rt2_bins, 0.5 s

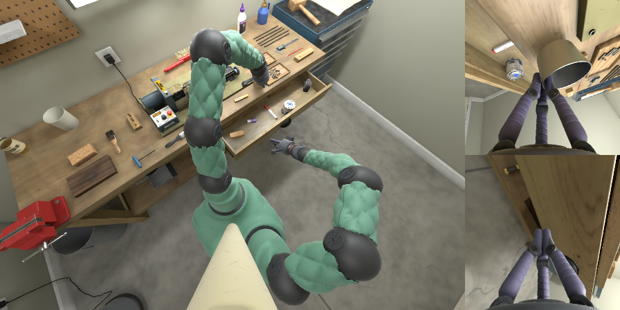R 471 240 28, 0 81 -59, -26 57 78, 2. L 580 492 216, 49 10 -87, -8 99 6, 7. Camera 9 48 904, 22 29 -93, 79 -61 0

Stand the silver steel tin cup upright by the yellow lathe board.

0 127 127 129 128 128 128 255 129 128 127 128 128 128 255
